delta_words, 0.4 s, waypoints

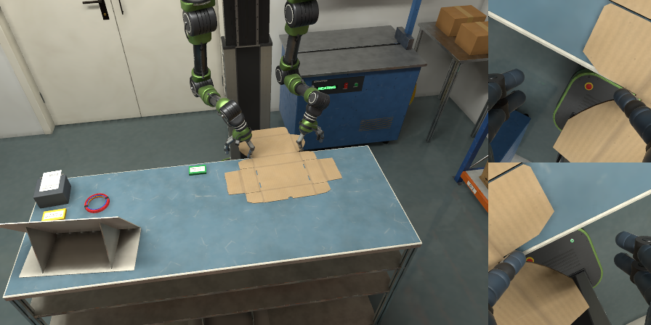R -60 1229 1352, -18 98 -5, -96 -17 20, 88, tips 0 -53 146, 12 52 147, -12 52 147. L 290 1230 1409, 18 98 1, -87 17 -47, 88, tips 0 53 146, 12 -52 146, -12 -52 146. Base. Camera 2055, -2 69 72, 100 3 0

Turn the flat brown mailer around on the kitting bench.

R left 3 away 11 tipaway 0 close 1i500500500m500500500 L right 1 up 1 away 4 tipaway 0 open 1t500500500i500500500m500500500 B500500500
